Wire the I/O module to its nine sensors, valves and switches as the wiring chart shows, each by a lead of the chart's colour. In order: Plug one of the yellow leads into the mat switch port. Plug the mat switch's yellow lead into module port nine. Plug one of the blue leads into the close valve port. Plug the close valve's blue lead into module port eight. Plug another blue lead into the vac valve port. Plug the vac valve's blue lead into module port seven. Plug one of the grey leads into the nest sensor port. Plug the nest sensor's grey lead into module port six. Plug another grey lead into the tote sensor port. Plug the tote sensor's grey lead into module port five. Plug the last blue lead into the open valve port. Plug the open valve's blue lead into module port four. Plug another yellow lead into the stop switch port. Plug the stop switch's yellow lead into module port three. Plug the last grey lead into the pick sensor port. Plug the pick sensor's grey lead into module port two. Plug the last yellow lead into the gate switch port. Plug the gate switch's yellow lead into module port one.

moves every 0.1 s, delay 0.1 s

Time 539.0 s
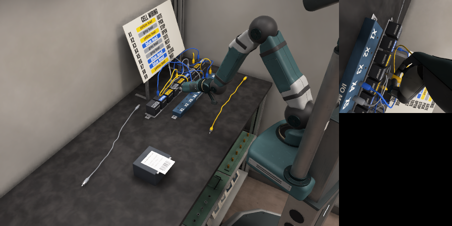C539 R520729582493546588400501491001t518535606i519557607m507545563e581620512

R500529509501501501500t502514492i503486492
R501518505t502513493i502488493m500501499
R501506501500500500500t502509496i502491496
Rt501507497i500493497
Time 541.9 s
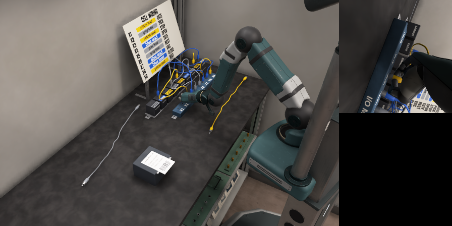C539 R520745585493545589400499493002t517535606i519557608m507546563e572635522

R501500500
R501499500
hold
hold
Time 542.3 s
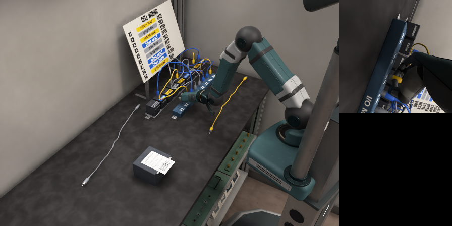C539 R520745585493546589400500493002t517535606i519557608m507546563e572634522

Rt501508496i501491495
Rt499500500i500499500
Rt500498500i500502500
Rt500495501i500504500
Rt499489500i499511499m500499503
Rt500490500i498512499m500499506
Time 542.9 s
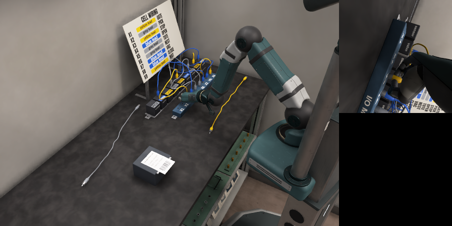C539 R520745585494546589400500493007t516531606i519560608m507545563e572634522

Rt501495500i499509500
Ri499502500m500500506
R500497493500499500500m500500505
R501492481500497500500m500499505
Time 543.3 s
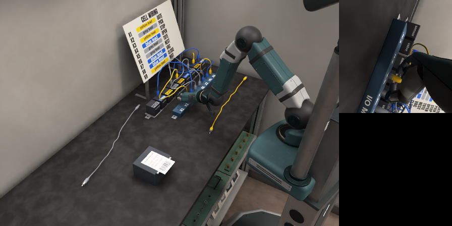C539 R520745585494546589400500493018t517524606i517570608m507544570e572633521

R502483469500496500500
R503472463500495500500
R499461460499494501500
R493454459496494502500
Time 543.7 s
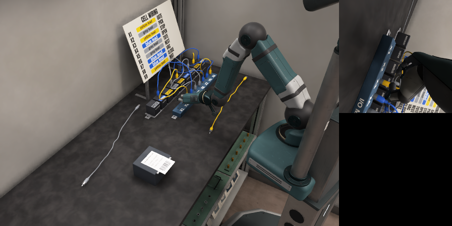C539 R521738573489546588401500487017t517524607i517569608m507543574e575626514

R484453460491495504500
R474454462487497506500
R465460462483498507500
R458468460480498507500
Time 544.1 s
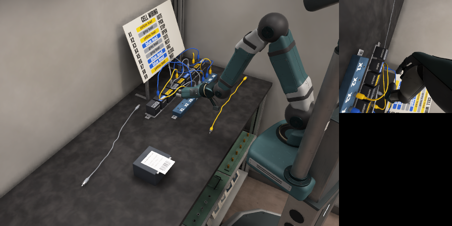C539 R513717554479557580402491481017t517524607i517569608m507543574e589609494

R454479458478499507500
R451490456477500507500
R450499454476501506500
R450503453476501505500
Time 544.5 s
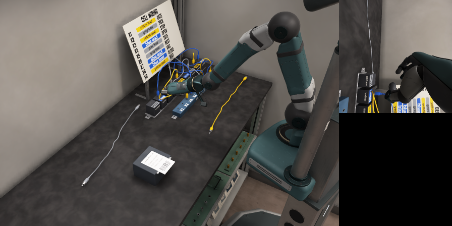C539 R494710536472577558404476486017t517524607i517569608m507543574e587608488

R450504453477502504500
R450506454477503503500
R450506454476504502500
R450506453477505501500
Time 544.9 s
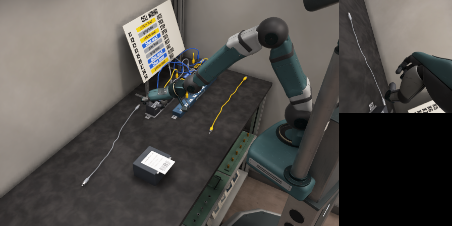C539 R473713516470591531405469499017t517524607i517569608m507543574e576613485

R450506453477506500500
R450506453477507500500
R450506454478508500500
R451507455479508499500
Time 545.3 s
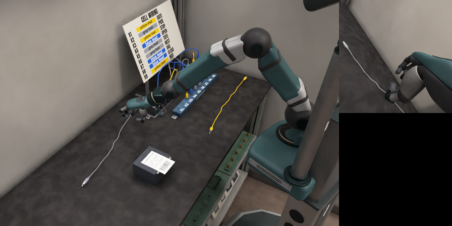C539 R452716496473596502406473518017t517524607i517569608m507543574e563622482

R454510457480508498500
R458516461482508498500
R464521467485508498500
R470525472488507498500
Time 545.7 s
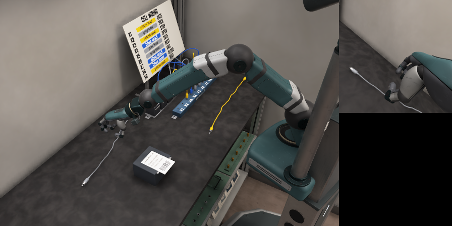C539 R436720480475595481408483534017t517524607i517569608m507543574e553632478

R476528477490506499500
R480529481492505499500
R482530484493504499500
R483530485493504499500
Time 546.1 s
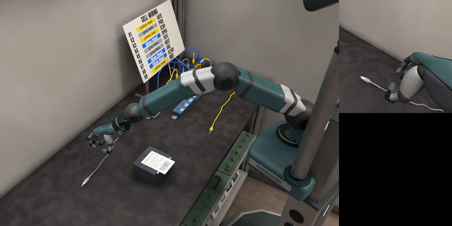C539 R424733468477592468411493545017t517524607i517569608m507543574e542651474

R483529485493505499500
R484529486493505499500
R488522489495503500500
R494511494
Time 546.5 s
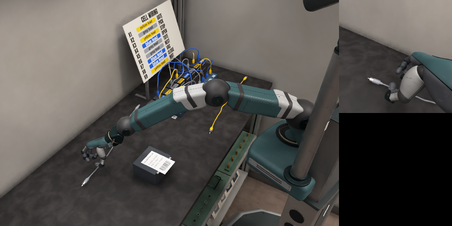C539 R417745462477589460414500551017t517524607i517569608m507543574e537665472

R499502499
hold
R500499501500500500500
hold
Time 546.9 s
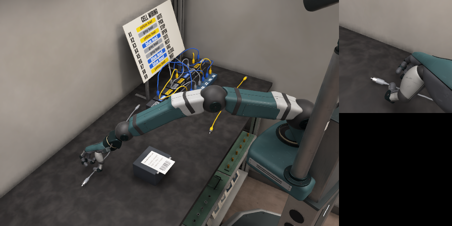C539 R416746461476588460414500551017t517524607i517569608m507543574e536666472

hold
R495507490500499500500
R490514481500498500500
R490519480500497500500
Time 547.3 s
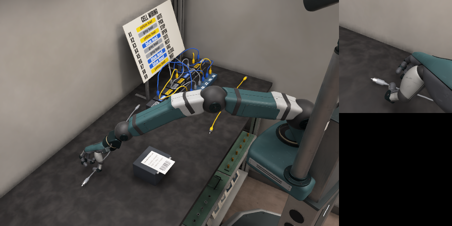C539 R415748458477588459413500550017t517524607i517569608m507543574e535672470

R492518485
R496517491
R498517495500499500500
R499511498
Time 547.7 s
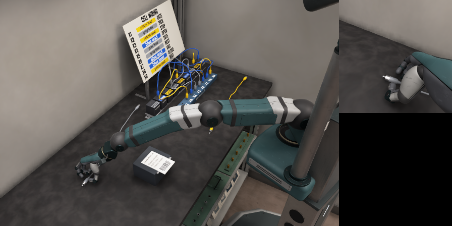C539 R412756453478588459412500548017t517524607i517569608m507543574e534684468

hold
R500502500
hold
hold
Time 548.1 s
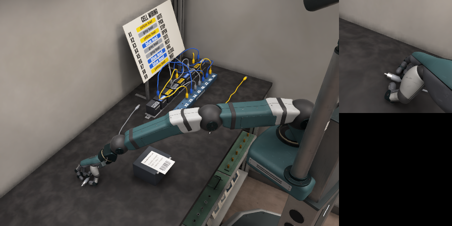C539 R412757452478588459412500547017t517524606i517569608m507543574e534685468

Rt500504500i501495500
hold
Rt500504500
Rt500503500i500495500
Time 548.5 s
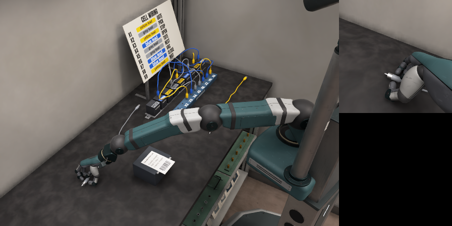C539 R412757452478588459412500547011t518528606i518564608m507543574e534685468

Ri500495500
Rt500502500
Rt500503500i501495500
Rt500504500i501495500
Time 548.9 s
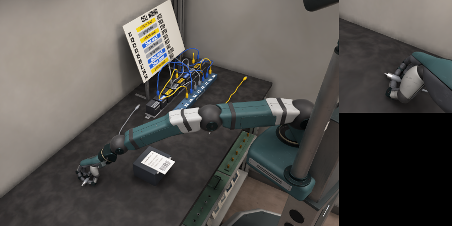C539 R412757452478588459412500547006t518530606i518560608m507543574e534685468

hold
Rt500502499i500498499
Rt500508496i501493495m500500498
Rt501514492i502487491m500500497
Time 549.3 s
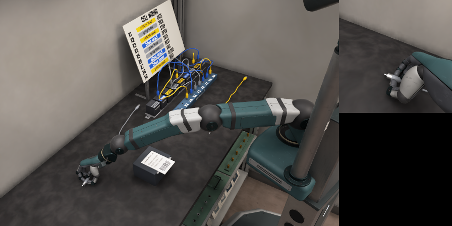C539 R412757452478588459412500547003t518533606i519557607m507543573e534685468

R500500500t501516492i503485491m500500497
R500493500t502516492i503484491m500500497
R500485500t501512494i500488494m500500497
R500474501t501508496i501492496m500500497
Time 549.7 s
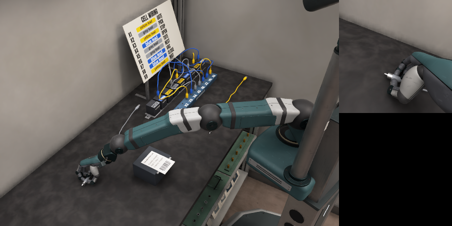C539 R412755452478588459412500547001t518534606i519556607m507543569e534683468

R501471501t501507497i501493497m500500497
R500479500i500492496m500500497
Ri500492496m500500497
R500499500m500500497
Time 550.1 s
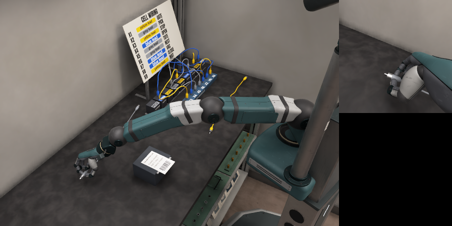C539 R412747452478588459412500547001t518534606i518557608m507544566e535676468

hold
Rm500501498
R501496502
R504475510500501500500
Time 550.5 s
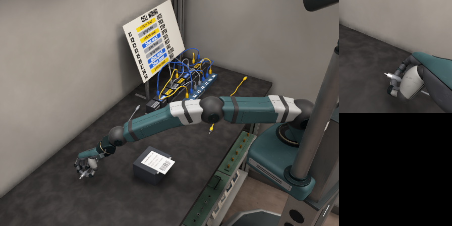C539 R412746452478588459412500547002t518534606i518557608m507544563e535676468

R508452519500503500500
R512441527501502501500t501508496
R514444531504500501500
R516451538507498501500t501510495i502490495
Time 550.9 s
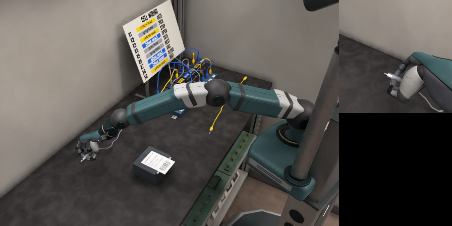C539 R416724463475589462413497550002t518534606i518557608m507545563e540654473

R518457543510496501500t501511494i502489494
R519461548513495502500t501513492i503487492
R520464551515494502500t501515491i503486491
R521466551516494502500t502516491i504484490
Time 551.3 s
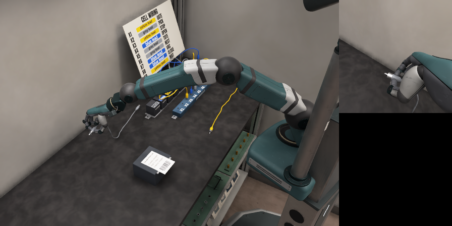C539 R423709480474593474411488543001t518534606i519557607m507545563e547642478

R520467551516494501500
R520467551516494501500
R521467552516495500500t501514492i503486492
R521466552516495500500t501510495i502490495m500501499
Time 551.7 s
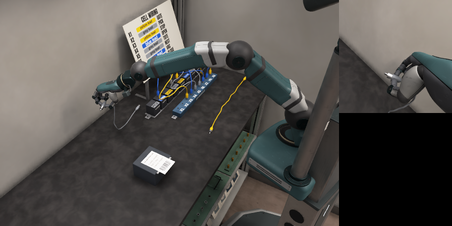C539 R431695503473596494408476531001t518534606i519556607m507545563e556630484

R521466552516495500500t500506497i501493497
R521468552517496499500t501507496i502492496
R520468552517496498500t500506497
R520467552517496498500t501507496
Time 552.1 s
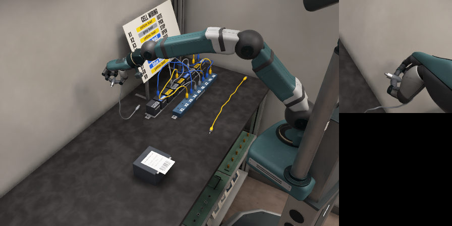C539 R440681525473595516406471518002t518534606i519557608m507545562e564623489

R521467552517496498500
R521468551517497497500t501508495i501490494
R521468552517497496500t500507496i500491495
R520467552517497496500t500508496i500490494
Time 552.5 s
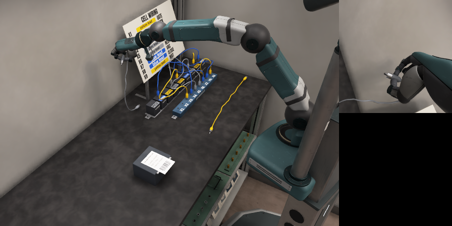C539 R449664551476588541404472504002t518534606i519557608m507545562e571619495

R519469549516498496500t501510495i502489493
R513481531510499497500t501512494i503487492
R505494512504500499500t501513493i502486491m500500501
R501500503501500500500t502515491i498485490
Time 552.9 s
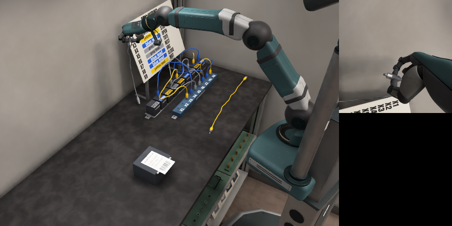C539 R454656564478582553403475497002t517534606i520556607m507545562e572619499

R501500501t502511494i501488493
Rt502507497i501492496m500500499
Rt502506497i501493496
Rt501506497
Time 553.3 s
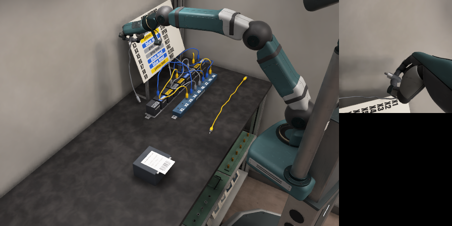C539 R455656565478582553403475497002t518534606i519557608m507545562e573619499

hold
hold
hold
hold
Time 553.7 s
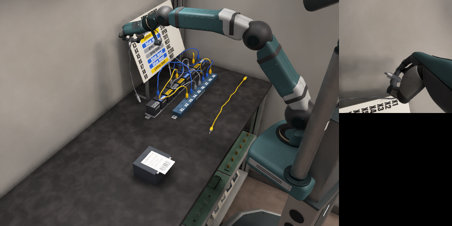C539 R455656565478582553403475497002t519534606i519557608m507545562e573619499

hold
hold
hold
R502476500
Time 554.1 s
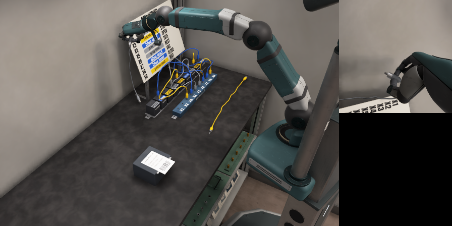C539 R455656565478582553403475497002t519534606i519557608m507545562e573619499

R505451500
R510440500500501499500
R514442500
R519444500499502499500t500507496i501491495m500500501
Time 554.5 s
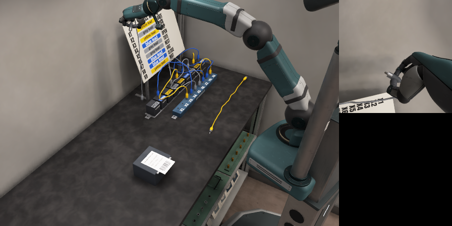C539 R458633564479582553403476498002t519534606i519557608m507545562e573620499

R525450500499502498500i501492496
R531469500499502497500
R535489499498503497500t500509495i502490494
R540498499498504497500t500508496i502491495
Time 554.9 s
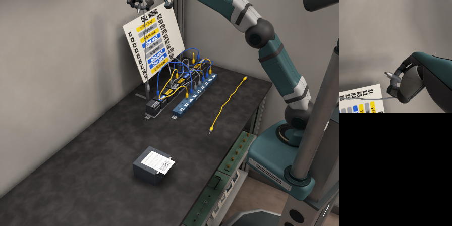C539 R471619564483584552402479502002t519534606i518557608m507545563e578615498

R546499499498504497500t500509495i502490494
R551500499497505496500t501511494i503488493
R555500498497505495500t501513493i503487492
R559499498497506495500t501514492i503485491
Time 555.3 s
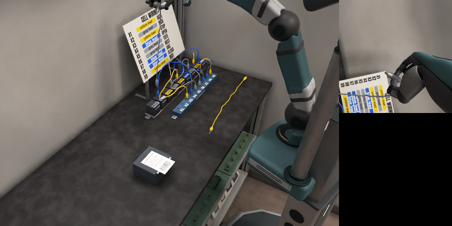C539 R492619563491586550402484509002t519534606i518557607m507545563e595606490

R564499499496507495500t502516491i504484490
R566499499496508494500
R565499499496508494500
R562499500496509495500t501516491
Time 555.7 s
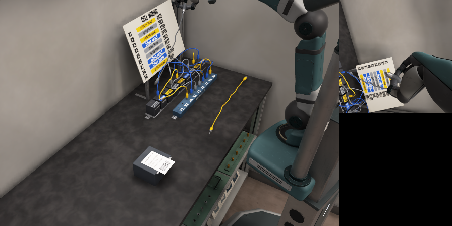C539 R516619562500588547402490519002t519534606i519556607m507545563e608602483

R559499500496509495500
R554500501496509496500
R548499501496509496500
R543499502497508497500
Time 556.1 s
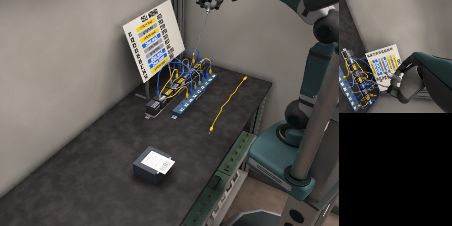C539 R543619561512591541406498533001t518534606i519556607m507545563e621601472

R539499502497507497500
R534499501497507497500
R529500502498506498500
R523500502499505498500
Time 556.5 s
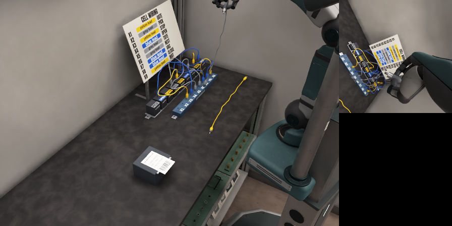C539 R557619561518592536409502542001t518534606i519556607m507545563e625601466

R518499501499503498500t501514492i503486491
R510499501499502499500t501512494i503487493
Rt501508496i502491495m500500499
R501500502t500506497i501493496
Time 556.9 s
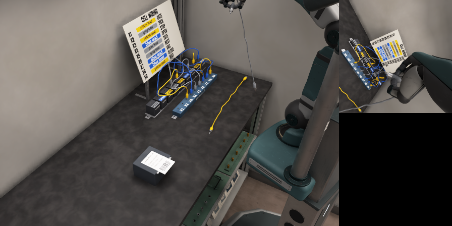C539 R561619561520592534411503545002t518534606i519557608m507545563e625601465

R501500501
hold
hold
hold
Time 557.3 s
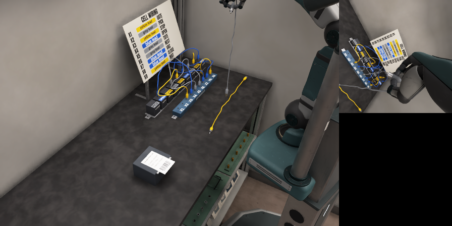C539 R562619561521592534411503545002t518534606i518557608m507545562e625601465

hold
R502500500
R502504502
R490521510502497500500
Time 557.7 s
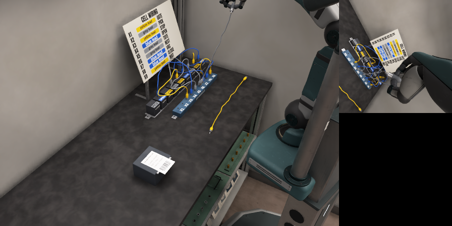C539 R562619561521592534411503545002t518534606i518557608m507545562e625601465

R475541519505494499500
R467551523506492499500t501507496i502491495m500500501
R466552523506492499500t501509495i502489494
R467552522507492500500t501511495i503488493
